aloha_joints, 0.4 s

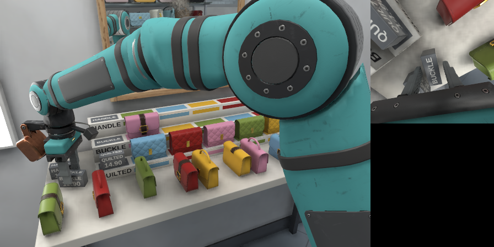R joints -30 21 89 0 71 -36, 740 398 35, 0 0 -100, -92 40 0, 46. Base. Camera 77 345 436, 84 -37 -40, -41 -91 -1
[-0.530, 0.360, 1.546, 0.002, 1.234, -0.630, 0.42, 0.000, 0.000, 0.000]

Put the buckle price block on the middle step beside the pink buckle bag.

[-0.530, 0.361, 1.545, 0.001, 1.237, -0.629, 0.00, 0.000, 0.000, 0.000]
